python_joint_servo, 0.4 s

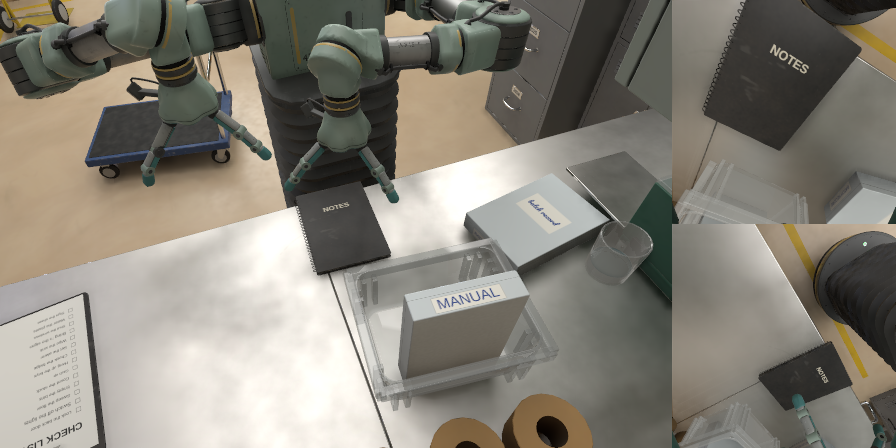R joints 111 60 -82 118 -120 138 73, 382 -301 219, 0 0 -100, -47 89 0, 142, tips 0 -108 127, 95 55 129, -96 55 129. L joints 96 4 -83 98 132 -118 102, 436 -69 125, 9 -2 -100, -85 52 -8, 142, tips 0 109 127, 96 -55 129, -96 -55 129. Torso joints 359. Camera 1024 -229 717, -63 14 -76, 29 95 -7
right.servo_j([1.940, 1.050, -1.423, 2.067, -2.087, 2.404, 1.268])
right.gripper.move(0.142)
right.move_thumb(0.000, -0.108, 0.127)
right.move_index(0.095, 0.055, 0.129)
right.move_middle(-0.096, 0.055, 0.129)
left.servo_j([1.683, 0.076, -1.447, 1.717, 2.302, -2.058, 1.787])
left.gripper.move(0.142)
left.move_thumb(0.000, 0.109, 0.127)
left.move_index(0.096, -0.055, 0.129)
left.move_middle(-0.096, -0.055, 0.129)
torso.move(0.359)

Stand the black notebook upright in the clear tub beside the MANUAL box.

right.servo_j([1.945, 1.047, -1.424, 2.063, -2.086, 2.409, 1.265])
right.move_thumb(0.000, -0.109, 0.126)
right.move_index(0.096, 0.055, 0.129)
right.move_middle(-0.096, 0.056, 0.128)
left.servo_j([1.642, 0.003, -1.593, 1.666, 2.336, -1.870, 2.201])
left.move_index(0.096, -0.055, 0.128)
torso.move(0.357)
